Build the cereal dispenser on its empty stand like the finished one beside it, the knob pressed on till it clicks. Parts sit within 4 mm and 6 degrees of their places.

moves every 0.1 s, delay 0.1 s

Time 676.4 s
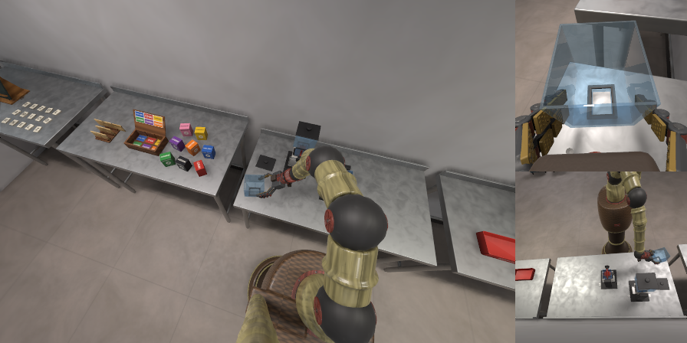C561 R504766373429571503505500600103e553621324

R518453498500500501500
R527448497500501501500
R536448497500502501500
R542451497500502501500
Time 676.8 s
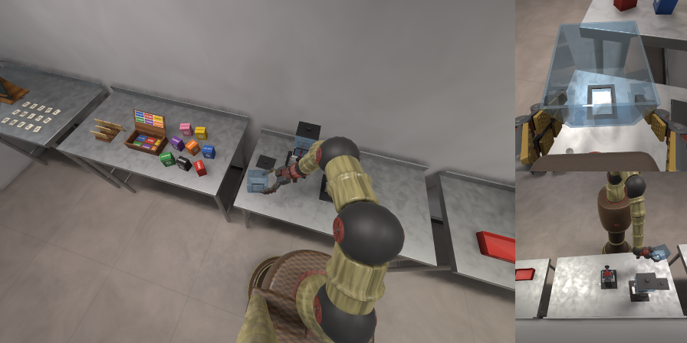C561 R513748373429570505506500600103e559603320

R546455497499503501500
R549457498499503500500
R551460498500503500500
R553463497500503500500
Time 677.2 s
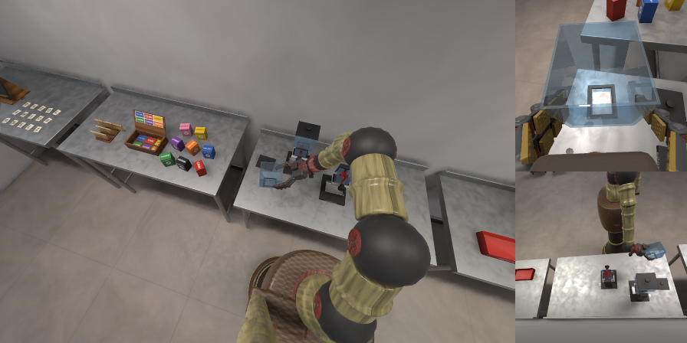C561 R532730372429570508511500599103e570589312

R555465497500503501500
R556467498500504501500
R557469498499504500500
R558471498499503500500
